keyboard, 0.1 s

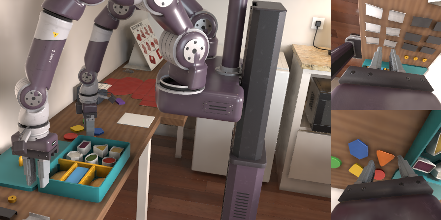R -250 625 1327, 0 100 0, 30 0 -95, 64. L -279 521 812, 1 100 0, -98 1 21, 24. Base. Camera 669, 2 37 93, 100 -6 0

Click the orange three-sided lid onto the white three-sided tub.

R> f7
